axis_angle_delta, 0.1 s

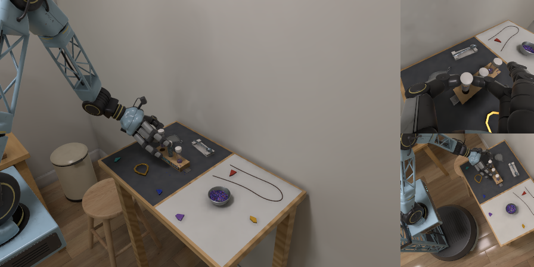R 665 93 95, 61 -51 -61, -64 -77 1, 16, tips 0 -23 157, 30 95 176, 0 17 159, -30 95 176. Base. Camera 93 -757 766, 56 62 -55, 72 -70 -5

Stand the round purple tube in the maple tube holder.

position: -0.3 0.2 -0.5; rotation: -0.91 0.41 0.00 0.8; gripper: 0.1; thumb: 0.0 0.7 -0.3; index: 0.0 0.0 0.0; middle: 0.0 -1.1 -0.5; ring: 0.0 0.0 0.0
base: 0.0 0.0 0.0
